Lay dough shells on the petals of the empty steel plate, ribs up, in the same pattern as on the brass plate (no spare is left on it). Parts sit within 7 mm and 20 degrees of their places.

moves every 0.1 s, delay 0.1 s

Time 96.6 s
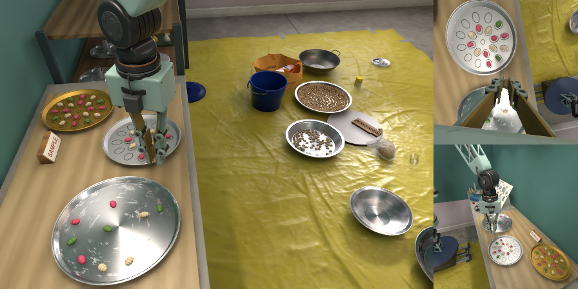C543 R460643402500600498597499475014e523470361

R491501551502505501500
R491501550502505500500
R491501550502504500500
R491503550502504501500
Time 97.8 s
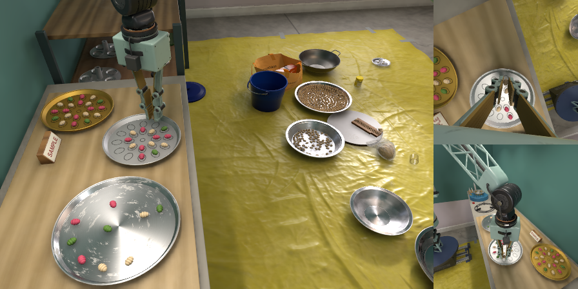C543 R452648446500600499593499462014e523493383

hold
hold
R499508500
R499516499
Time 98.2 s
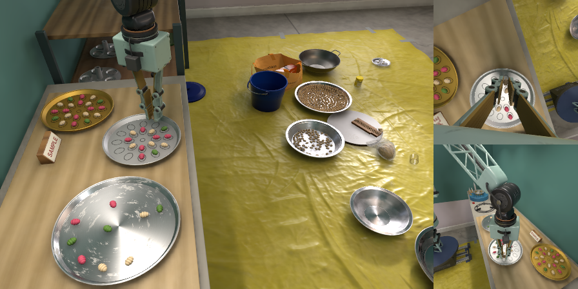C543 R452648446500600500593500462014e522493383

R500517499
R500510500
R500505500
R500504500500501500507
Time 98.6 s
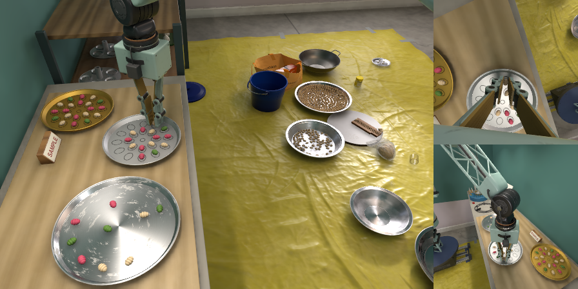C543 R452653446500600500593500462014e521496384

hold
hold
hold
R500498500
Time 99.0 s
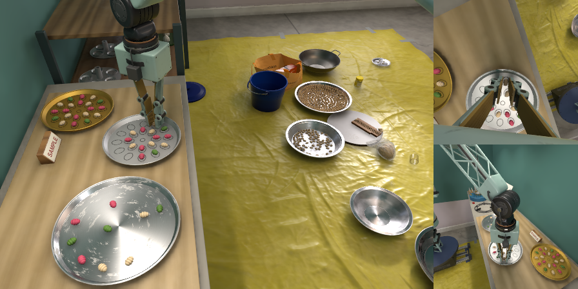C543 R452654446500600500592500462021e521496384

R500491500
R500483498500499500500
R498480489500496500500
R495482477500492500500
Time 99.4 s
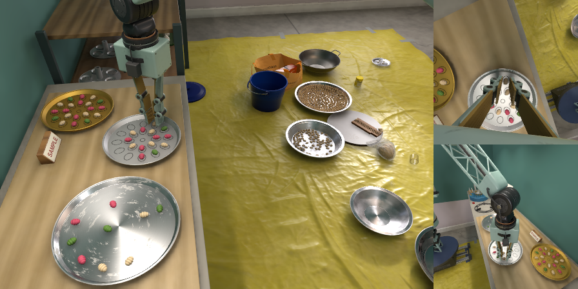C543 R452649445500600500593500463021e522492382

R493485464500488500500
R492489454500485499500
R490494449500483499500
R490497446499482499500
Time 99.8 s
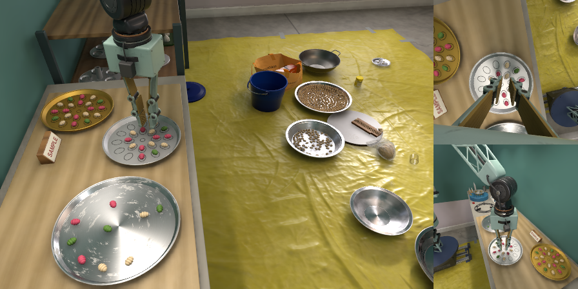C543 R449644431499600501598501478021e521484374

R490499447499482499500
R490500446499482500500
R489500446499482500500
R490500446498482499500
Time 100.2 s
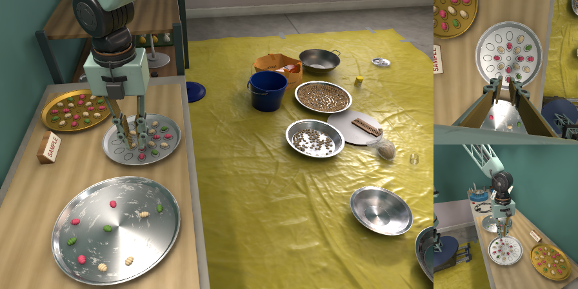C543 R445643408500600501600500505021e517477360

R490501447498482499500
R490502448499483500500
R490504451499484500500
R491508457498486499500
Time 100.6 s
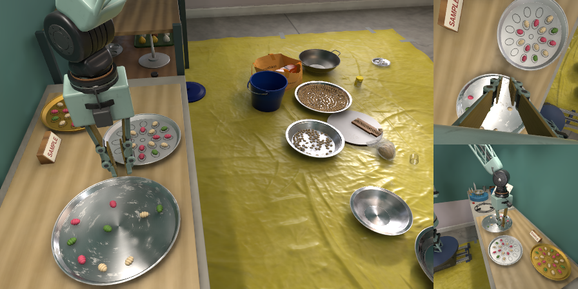C543 R440644382499600502594500535021e511472344

R495510469498490499500
R497509480498493500500
R498505491
hold
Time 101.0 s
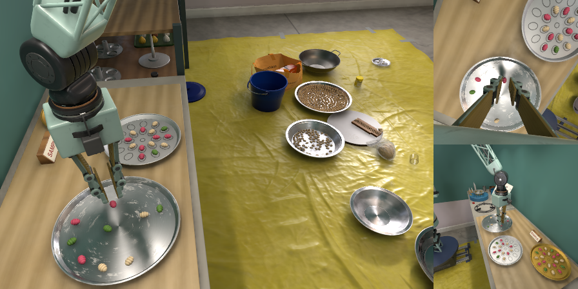C543 R437647369500600501588499548021e508473339

R500500500
hold
R500501500500500500500
R500508501500499500500
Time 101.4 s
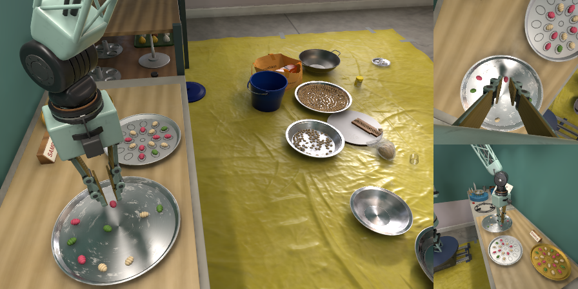C543 R437648369500600500588500548021e508473339

R500515501500498500500
R500516501
R500510500
R501505500
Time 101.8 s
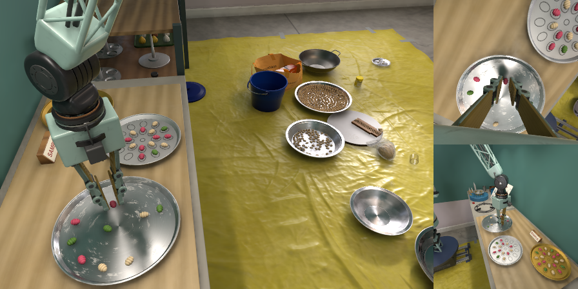C543 R437653370500600500587500550021e506477340

R501503500
hold
hold
R500500500500500500492
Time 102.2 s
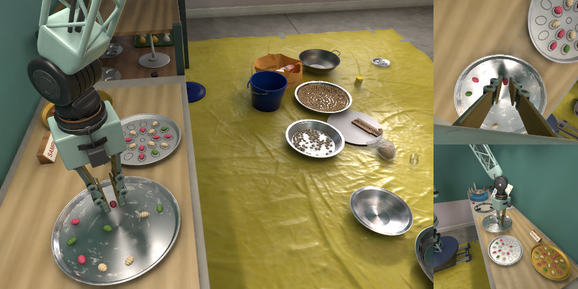C543 R438654370500600500587500549021e505477340

hold
hold
hold
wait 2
R500495500
